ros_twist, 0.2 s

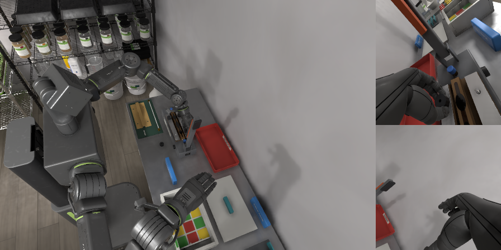R 380 -370 1343, 44 24 -87, 76 41 50, 81, tips 13 -10 103, 18 89 104, 3 90 105, -11 90 102, -24 88 86. L 551 91 934, 0 2 -100, -33 94 2, 16, tips 12 -25 104, 21 -54 106, 5 -54 105, -8 -34 50, -18 -34 45. Base. Camera 233 -575 1978, 26 54 -80, 93 -35 7

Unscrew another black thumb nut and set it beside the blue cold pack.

right_twist: {linear: {x: 0.000, y: 0.000, z: 0.000}, angular: {x: 0.00, y: 0.00, z: 0.00}}
right_gripper: {position: 0.081}
right_thumb: {thumb_x: 0.000, thumb_y: 0.000, thumb_z: 0.000}
right_index: {index_x: 0.000, index_y: 0.000, index_z: 0.000}
right_middle: {middle_x: 0.000, middle_y: 0.000, middle_z: 0.000}
right_ring: {ring_x: 0.000, ring_y: 0.000, ring_z: 0.000}
right_little: {little_x: 0.000, little_y: 0.000, little_z: 0.000}
left_twist: {linear: {x: -0.003, y: -0.006, z: 0.000}, angular: {x: -0.02, y: 0.00, z: 1.10}}
left_gripper: {position: 0.002}
left_thumb: {thumb_x: -0.001, thumb_y: -0.005, thumb_z: -0.005}
left_index: {index_x: 0.000, index_y: 0.006, index_z: 0.000}
left_middle: {middle_x: 0.000, middle_y: 0.000, middle_z: 0.000}
left_ring: {ring_x: 0.001, ring_y: -0.005, ring_z: -0.009}
left_little: {little_x: -0.004, little_y: -0.001, little_z: -0.005}
cmd_vel: {linear: {x: 0.000, y: 0.000}, angular: {z: 0.00}}
